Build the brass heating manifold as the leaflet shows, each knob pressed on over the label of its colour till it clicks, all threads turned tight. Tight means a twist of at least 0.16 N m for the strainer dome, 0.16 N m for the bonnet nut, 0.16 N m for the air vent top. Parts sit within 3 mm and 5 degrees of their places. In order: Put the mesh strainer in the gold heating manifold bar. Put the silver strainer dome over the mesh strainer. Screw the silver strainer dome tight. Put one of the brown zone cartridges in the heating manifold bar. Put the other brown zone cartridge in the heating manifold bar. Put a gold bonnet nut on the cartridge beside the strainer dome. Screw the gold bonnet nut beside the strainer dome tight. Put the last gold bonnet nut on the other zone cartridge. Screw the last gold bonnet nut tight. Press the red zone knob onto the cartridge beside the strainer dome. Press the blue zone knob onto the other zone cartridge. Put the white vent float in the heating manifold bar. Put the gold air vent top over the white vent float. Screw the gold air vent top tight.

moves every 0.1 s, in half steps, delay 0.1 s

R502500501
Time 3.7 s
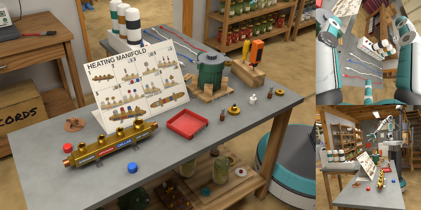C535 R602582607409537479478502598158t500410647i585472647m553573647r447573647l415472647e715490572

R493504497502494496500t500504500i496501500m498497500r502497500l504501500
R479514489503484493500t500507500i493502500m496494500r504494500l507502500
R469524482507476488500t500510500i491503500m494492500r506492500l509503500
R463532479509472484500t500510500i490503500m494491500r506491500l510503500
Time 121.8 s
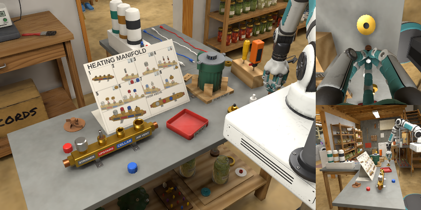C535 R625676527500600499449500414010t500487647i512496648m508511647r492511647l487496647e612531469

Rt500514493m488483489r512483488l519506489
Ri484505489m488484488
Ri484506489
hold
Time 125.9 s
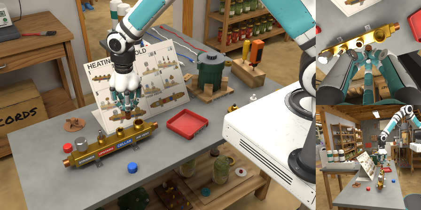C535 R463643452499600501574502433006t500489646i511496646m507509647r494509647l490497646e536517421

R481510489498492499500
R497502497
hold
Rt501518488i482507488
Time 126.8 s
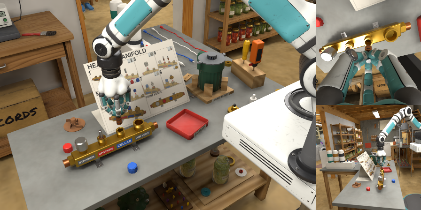C535 R459645450500600500577500437006t500489646i511496646m507509647r494509647l490497646e534519421

Rt501519488l524509482
R503498499t501519488i483507489
Rt501519488
R502508501t501519488l524508482
R501530503t501519488
R500540504t501519487
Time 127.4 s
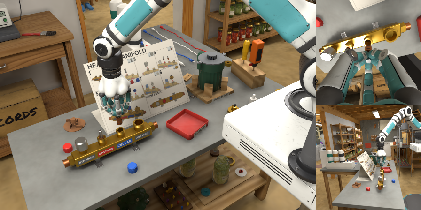C535 R459646450500600500577500437006t500489646i511496647m507509647r494509647l490497646e533521421

R499532502t501519487
R502526501t502519488
R503526499t502519488m482478479
R503530499t502519488
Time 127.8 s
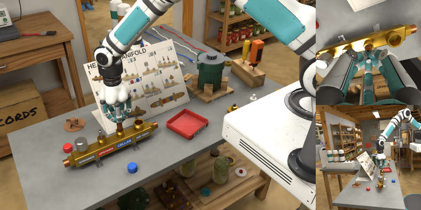C535 R458654451500600500577500437006t500489646i511496647m507509647r494509647l490497646e530525423

R503532499t502519487
R504524500t502519487i484507489
R503510499t502519487
Rt502519487m483477479
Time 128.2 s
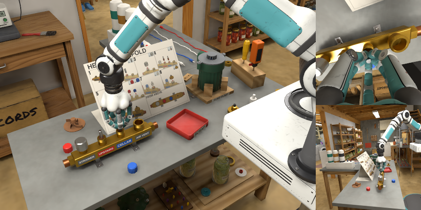C535 R458660451500600500577500437006t500490646i511497647m507509647r494509647l490497646e528528423

Rt502519487
Rt502519487
Rt501510494i492504495m490488491r509489492l513504492
Rt500499500i499500500m499500500r500499500l501500500
Ri501500500m500501500r500501500l499500500
Rr500501500
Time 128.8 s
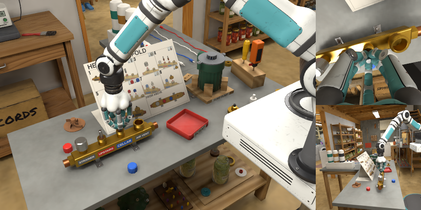C535 R458660451500600500577500437009t500488647i512496647m508510648r493510648l489496647e528528423

Rt500500499i501500499m500500499r500500499l500500499
Rt500499499m500500499r500500499l499500499
R504498500t500495499i504498499m503503499r497504499l495498499
Rt500490500i508497500m505507499r494508499l491497500
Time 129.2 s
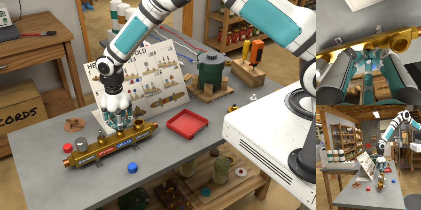C535 R458661451500600500577500437012t500486646i514496646m508511647r492511647l487496646e528528423

Rt500492500i507498500r494507499
Rt500496501i504499501r496504500l495498501
Rm501502500l498500500
hold
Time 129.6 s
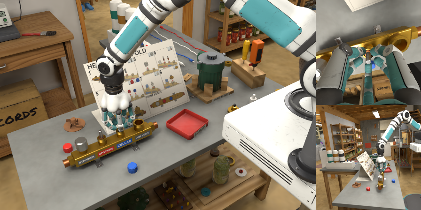C535 R459660451500600500577500437027t500479647i520494647m513517646r487517646l480494646e528528423

Rr501499500
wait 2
R508466501502502501500
R521440507501504503500t500498499i502499499m501501500r499502500l498499500
R555452524502512505500t500495499i505498499m503504500r497505500l495498500
R588484539503520508500t500492500i508497500m505507500r495507500l492497500
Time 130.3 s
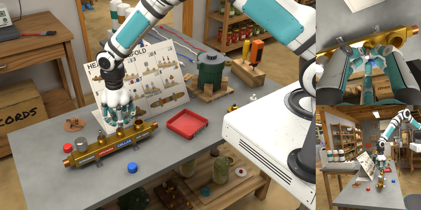C535 R461653452498600501576502435028t500478646i520493646m513518646r488517646l479494646e534520423

R603500545504522511500t500490500i511497500m506509500r493509500l490496500
R604504546506524511500t500489501i512496501m507509501r493510501l489496501
R604506546507524510500t500491500i510497500m506508500r494508500l491497500
R604506546507524510500i506498500r496505500l494498500
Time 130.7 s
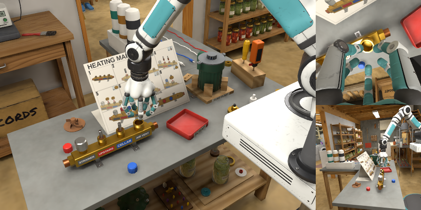C535 R483653462491599505563509423051t500466647i532490647m520527647r481527647l468489647e546511427

R604504546507524510500
R604504546507524510500
R603506545508522508500
R603506545508522506500
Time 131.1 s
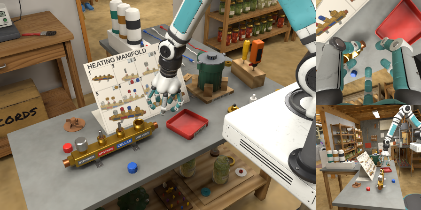C535 R505655472485598512547517413060t500462646i536488646m523531646r478530646l464488646e557506431

R603506545507524505500
R604504546505524502500
R604504548504524500500
R604504548503524499500
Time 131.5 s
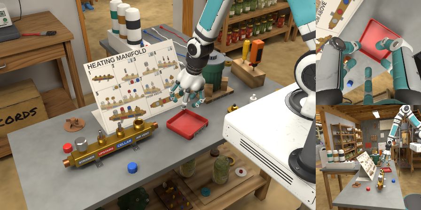C535 R527656482485597519531523408060t500462646i536488646m523531646r478531646l464488646e566504435

R604506548501524498500
R604506548501524498500
R604506548501524498500
R605504549499524497500
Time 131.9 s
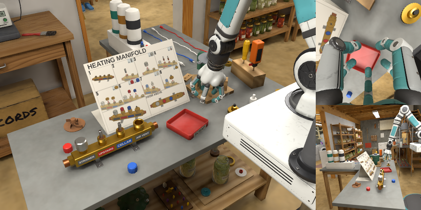C535 R548658492489597522514523404060t500462646i536488646m523531646r478531646l464488646e575504441

R605504549499524497500
R604506548499524497500
R604506548497524497500
R605504549495524496500
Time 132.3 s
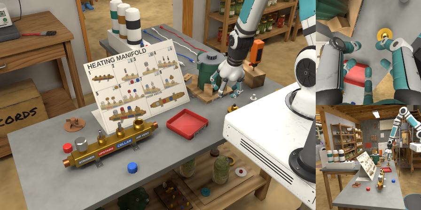C535 R570659503494597522496522402060t500462646i536488646m523531646r478531646l464488646e585506447

R604504548493524497500
R604506548492522499500
R604506548492522499500
R602504547490524498500
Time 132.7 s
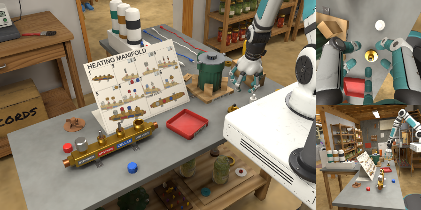C535 R593661513499599517480516403060t500462646i536488646m523531646r478531646l464488646e596510454

R600504546489524500500
R600504546489524500500
R602504547491524500500
R602506547491524500500
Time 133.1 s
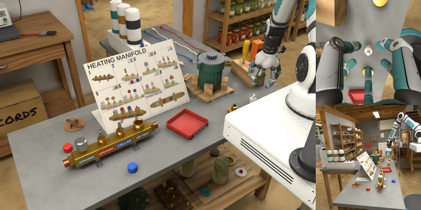C535 R615662523501600509462508408060t500462646i536488646m523531646r478531646l464488646e607517460

R600508546491524500500
R594512544491524500500
R572522534493522501500
R546532520496516500500
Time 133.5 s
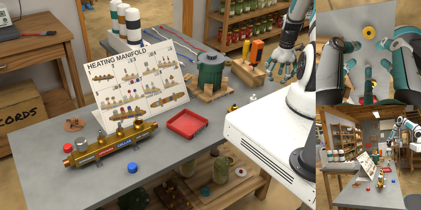C535 R636665533500600501446501416060t500462646i536488646m523531646r478531646l464488646e617528466

R519522506500508500500
hold
R499496497
hold
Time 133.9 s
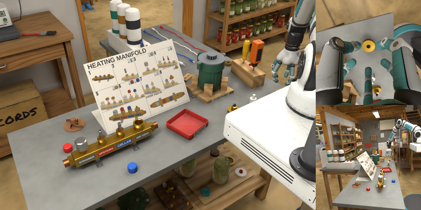C535 R640669535500600500442500419060t500462646i536488646m523531646r478531646l464488646e619531468

R499502497
R499526497
R496550498498502499500
R498560499
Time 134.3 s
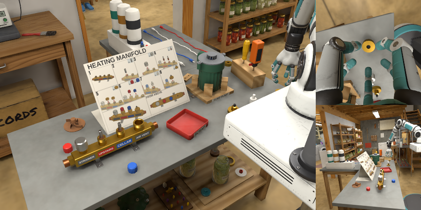C535 R640673535500600500442500419060t500462646i536488646m523531646r478531646l464488646e619535470

R498556499
R500548496
R499538497
R499520497
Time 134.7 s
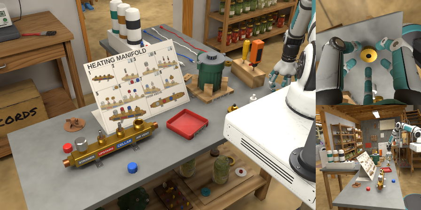C535 R640685535500600499441499419060t500462646i536488646m523531646r478531646l464488646e620543474

R499506497
hold
Rt500501500i499500500m499499500r501499500l501501500
Rt500504500i496501500m497497500r503496500l504502500
hold
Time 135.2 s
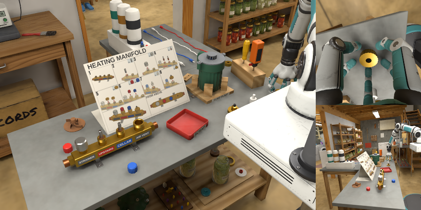C535 R640687535500600499441500419059t500463646i536488646m522531646r478530646l464488646e621544474

Rt500504500i496501500m498497500l504501500
Rt500504500i496501500m498497500r503496500l504501500
Rt500504500i496501500m498497500l504501500
Rt500504500i496502500m498497500r503496500l504501500
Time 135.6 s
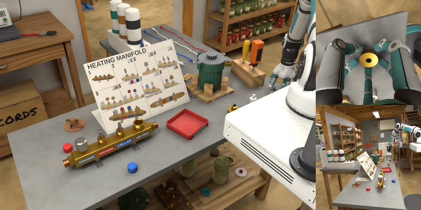C535 R640687535500600499441500419049t500468646i531490646m519527646r481526646l469490646e621544474

Rt500504500i496502500m498497500r503496500l504501500
Rt500504500i496502500m498497500r503496500l504501500
Rt500504500i496501500m498497500r503496500l504501500
Rt500499500i495501500m498497500r500500499l504501500
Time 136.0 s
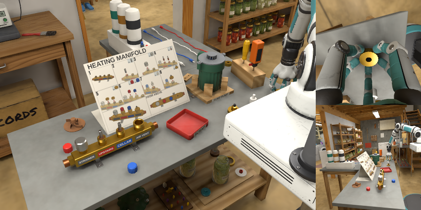C535 R640687535500600499441500419041t500472646i527492647m517524646r484522647l473491646e621544474

Rt500499500i500499500m499499500r500500499l505502500
Rt500511495i485505493m492488494r510487493l514505493
Rt500522489i472509483m483477484r518475483l528509483
Rt500529482i462513471m477468473r524467472l537512471
Rt500527483i463512472m477470474r522468473
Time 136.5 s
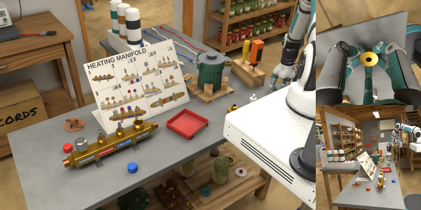C535 R640687535500600499441500419036t500475646i525492646m516521646r486521646l476492646e621544474

Ri464512473l536511473
Rt500526484i464512474l535511474
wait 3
R497498497
hold
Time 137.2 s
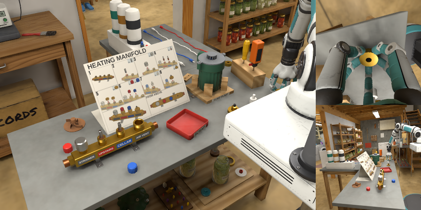C535 R640686535500600500441500419035t500476645i524492645m516521645r486521646l477493646e620544474

R497498497
hold
Ri464511475m476472475
hold
R499482497505498498500
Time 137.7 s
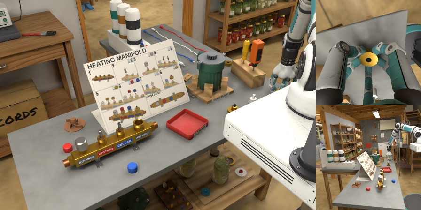C535 R639686535500600500441500419035t500476645i524493645m516521645r485521646l476493646e620544474

R500450496511494496500
R498416495513492495500r523468472
R498396495518490495500
R493390495518488493500
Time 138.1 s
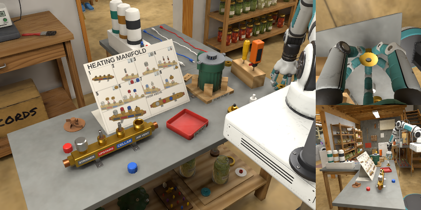C535 R639674534503600508445508417035t500476645i524493645m516521645r485521646l476493646e618529467

R489390491518488493500
R469402482518486493500
R443420471516484494500
R421446461511484496500
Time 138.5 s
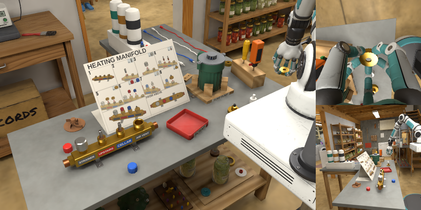C535 R634652532507597522454523414035t500476645i524493645m516521645r485521646l476493646e611512453

R409472453504484500500
R404490451502486501500m475472474
R402498450501486503500
R402500450503486503500
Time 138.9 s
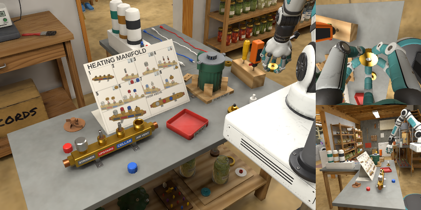C535 R614647523505596527465527410035t500476645i524493645m515521645r485521646l476492646e602504445

R404498451503486503500
R403498453501486503500m479470475r523468471
R401498452500486504500
R402500450500486504500
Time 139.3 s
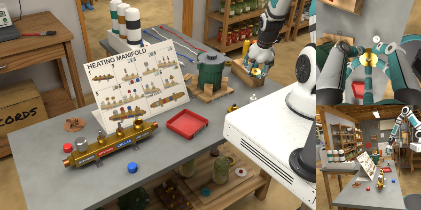C535 R593647513501596529474528408035t500475645i524493645m513523645r485521646l477493646e593501440

R404498451502486505500
R402500450501486507500i465511475m480469475r523467471l535512474
R402498450499486506500
R401498452499486506500
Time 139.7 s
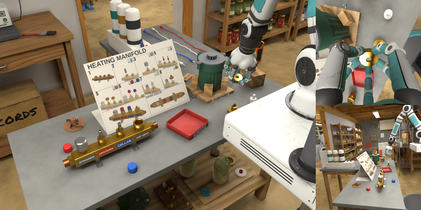C535 R571647503494595529482528406035t500475645i524492645m513523645r485521646l477493646e586499435

R401500452499486506500
R401500452498486505500
R401498452498486505500m481469475l535511475
R401498452498486505500
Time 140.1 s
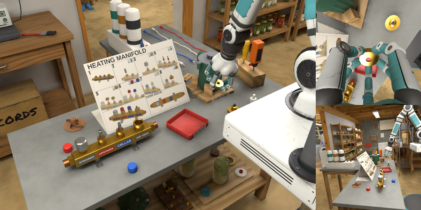C535 R550647493488595528492527404035t500475645i524492645m513522645r486521646l476493646e578498431

R401498452498486505500
R399498451498486505500
R399498451498486505500
R401500452496486505500
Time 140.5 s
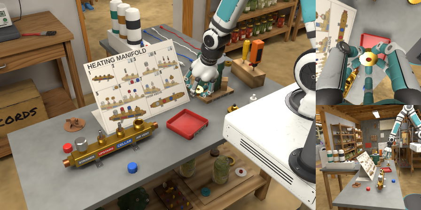C535 R528647483482595525501525403035t500475645i524492645m514522645r486521646l476493646e570499427

R402500450495486502500
R401498452493484501500i465513476m481468475r521466471
R401498452492484499500
R402498455491486496500
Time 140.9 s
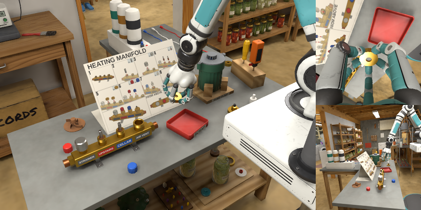C535 R506648472479596519512521403035t500475645i524492646m514522645r486521645l477493646e560502425

R402498455490486493500
R402496455491486492500
R403496453491486492500
R403496453491488492500
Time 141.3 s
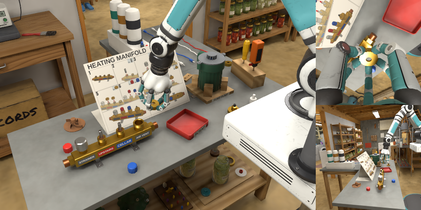C535 R485648462484598510523514404035t500475645i524492646m514522645r486520645l477493646e549508423

R403498453493488490500
R402498455494486489500
R404498456494486489500i465514475m482468475r521466470l535510475
R406498454493486490500
